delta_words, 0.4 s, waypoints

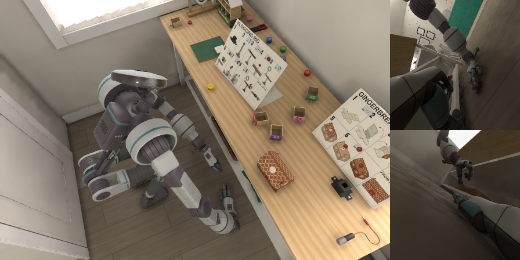R 77 1970 574, 0 83 56, -1 -56 83, 26, tips 72 128 92, 38 177 119, 6 171 142. L 39 1788 767, 64 76 -13, -25 37 90, 32, tips 24 -22 136, 24 -94 137, 9 -54 93. Base. Camera 1915, -7 85 52, 100 9 0

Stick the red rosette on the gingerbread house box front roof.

R left 21 up 8 near 3 cw 1 close 1t500500499i500500500m501498500 L left 4 down 2 away 1 tipleft 3 close 1t500500500i500500500m500500500 B500500500
